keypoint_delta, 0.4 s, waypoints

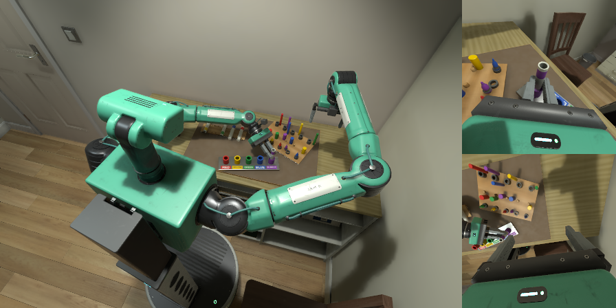R 394 763 734, -1 100 0, 96 1 -27, 110. L 185 961 714, 54 43 -72, -80 0 -60, 17. Base. Camera 1044, -1 80 60, 100 1 0

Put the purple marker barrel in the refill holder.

R500500500 L501500500489500492510500508 B500500500
